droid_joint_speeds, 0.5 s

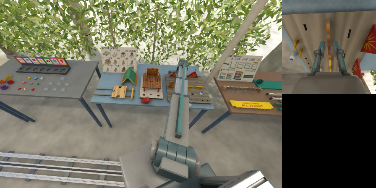R joints 38 83 153 155 0 -83 -104, 649 -472 93, 0 0 -100, 92 -40 0, 26. Torso joints 707. Base. Camera 25 144 909, 58 -21 -79, -34 -94 0

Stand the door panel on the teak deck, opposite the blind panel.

[0.00, -0.02, 0.001, 0.001, 0.00, 0.02, 0.00, 1.00, 0.000, 0.000, 0.000, 0.000]
